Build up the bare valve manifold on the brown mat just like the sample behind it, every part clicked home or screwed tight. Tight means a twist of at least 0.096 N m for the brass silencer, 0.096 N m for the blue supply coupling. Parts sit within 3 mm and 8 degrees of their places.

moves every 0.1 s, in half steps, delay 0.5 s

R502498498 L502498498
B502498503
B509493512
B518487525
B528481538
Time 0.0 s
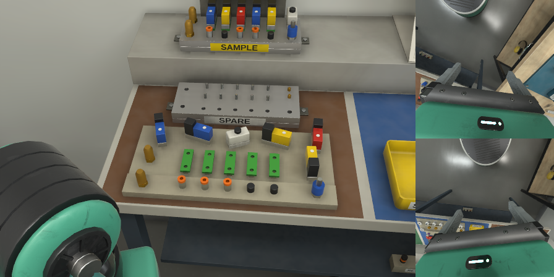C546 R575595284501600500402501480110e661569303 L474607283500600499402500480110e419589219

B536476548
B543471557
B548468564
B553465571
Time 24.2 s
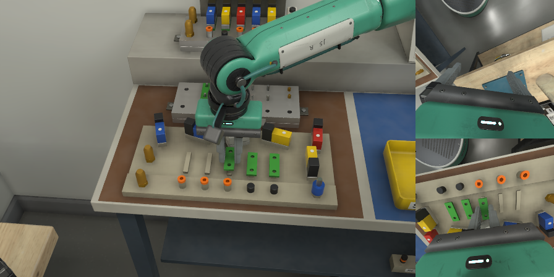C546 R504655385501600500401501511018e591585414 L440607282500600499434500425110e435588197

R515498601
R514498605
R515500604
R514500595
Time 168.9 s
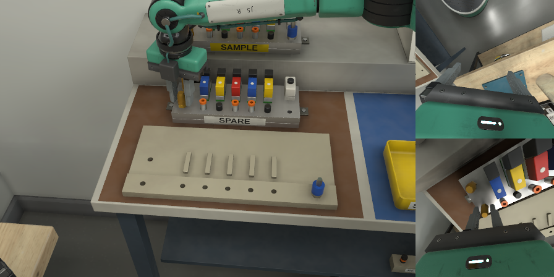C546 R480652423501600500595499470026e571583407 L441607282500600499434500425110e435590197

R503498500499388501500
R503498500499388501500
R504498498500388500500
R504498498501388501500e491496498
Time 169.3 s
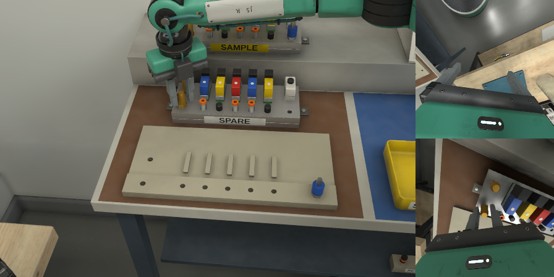C546 R480652424501600500586499551026e571583407 L440607282500600499434500425110e435590197

R503498500500386500500
R503498500500388500500
R501500499500388500500
R501498499499388501500
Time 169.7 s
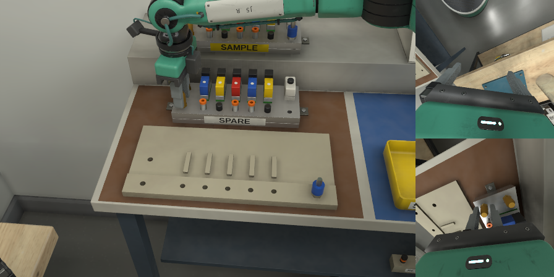C546 R480652424501600500520500598026e571583407 L440607282500600499434500425110e435590197

R503498500499388501500
R503498500500388500500
R503498500500388500500
R503498500500388500500
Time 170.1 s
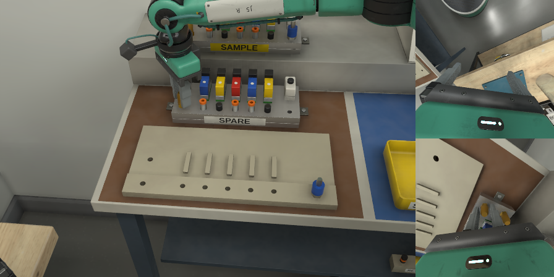C546 R480652423501600500441500581026e570582407 L441607282500600499434500425110e435589197

R503498500500388500500
R503498500500388500500
R501498499500386500500
R503498497500394500500
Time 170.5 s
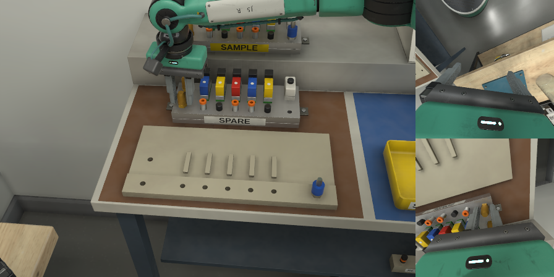C546 R480652424501600500401501511026e571583407 L441607282500600499434500425110e435589197

R504498498500434500500
hold
hold
R501498499500500500475
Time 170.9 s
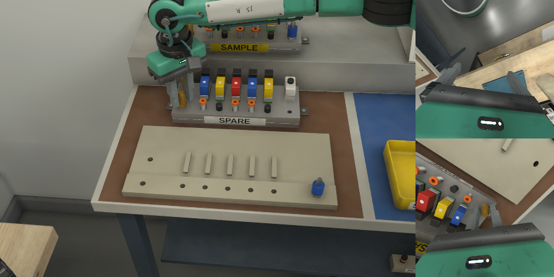C546 R480652424501600500425501434026e571583407 L440607282500600499434500425110e435589197

hold
hold
hold
hold
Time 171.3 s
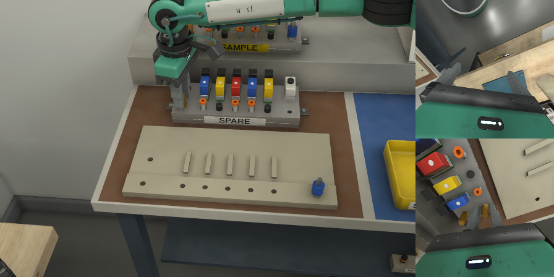C546 R480652423501600500467500406026e571583407 L440607282500600500434500425110e435589197

hold
R503498500501546501500
R503498500501594501500
R503498500500610500500
R503498500500610500500e494496498
R503498500500612500500
